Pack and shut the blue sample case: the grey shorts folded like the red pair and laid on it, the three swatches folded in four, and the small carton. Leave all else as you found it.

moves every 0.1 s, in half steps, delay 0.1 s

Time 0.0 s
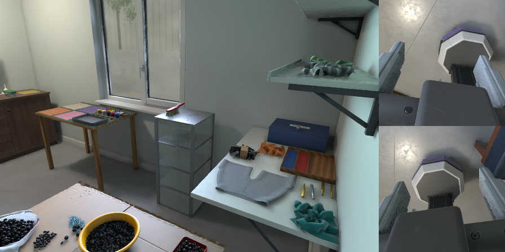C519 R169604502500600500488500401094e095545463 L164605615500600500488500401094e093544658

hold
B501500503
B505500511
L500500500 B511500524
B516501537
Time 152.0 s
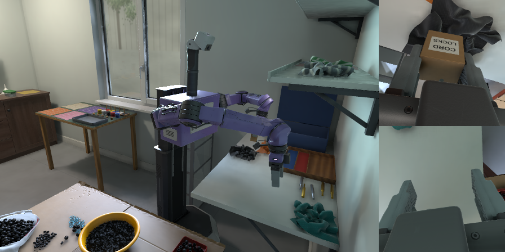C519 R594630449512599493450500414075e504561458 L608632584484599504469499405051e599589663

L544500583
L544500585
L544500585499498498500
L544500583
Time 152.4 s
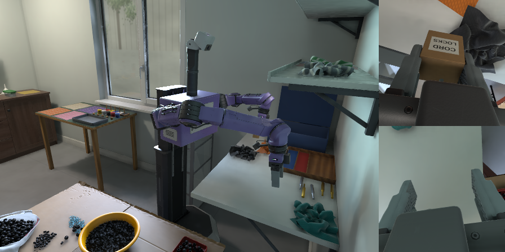C519 R594630449512599493450500414075e504561458 L615632597485599504469500405051e588594670

L544502585
L542506590501500498500
L539512597501498498500
L536514602e449508518
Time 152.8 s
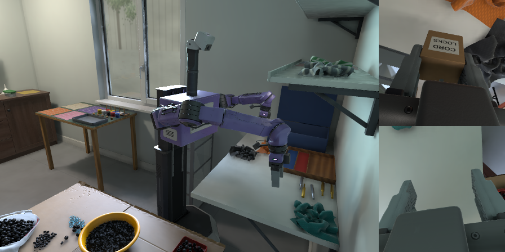C519 R594630449512599493450500414075e504561458 L623632614486599503470499405051e578598674

L535516604e454502515
L536516606502498499500e460496513
L535516604e467500509
L535516604502498499500e475498507
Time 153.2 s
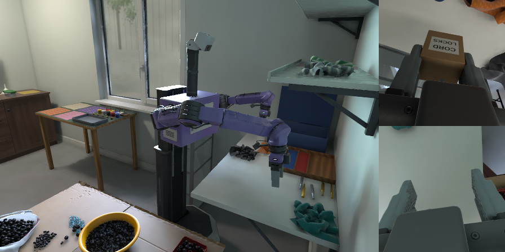C519 R594630449512599493450500414075e504561458 L629635632487599503471499404051e570599677

L535516604502498499500e481498505
L535516604
L534518601500496500500
L528530577
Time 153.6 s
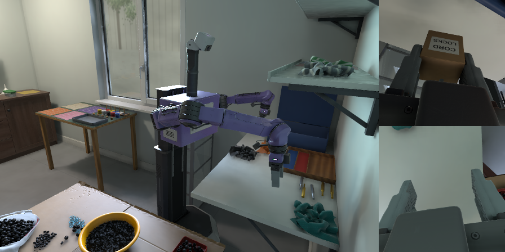C519 R594630449512599493450500414075e504562458 L635637649486599504472500404051e566599678

L519542553
L511554532e497542490
L509552525e497544488
L505542517
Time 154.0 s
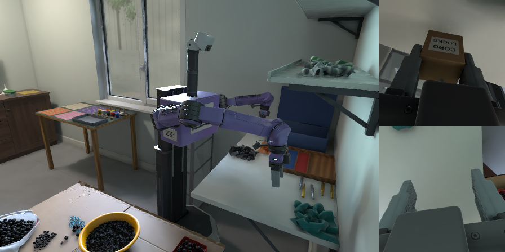C519 R594630449512599493450500414075e504562458 L639644662486599503474499403051e566604677

L503528510
L501518502
L500514500
L499514498
